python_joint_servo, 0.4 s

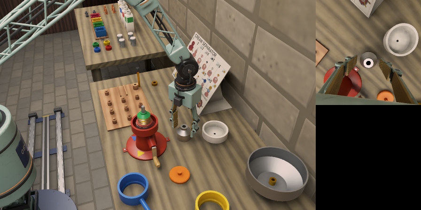R joints 4 54 97 0 29 -39, 843 -63 52, -1 0 -100, 57 -82 0, 90. Torso joints 161. Camera 487 -977 974, 20 76 -62, 96 -28 -4
arm.servo_j([0.078, 0.947, 1.697, 0.002, 0.503, -0.686])
arm.gripper.move(0.090)
torso.move(0.161)

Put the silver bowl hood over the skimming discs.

arm.servo_j([0.077, 0.970, 1.698, 0.002, 0.472, -0.686])
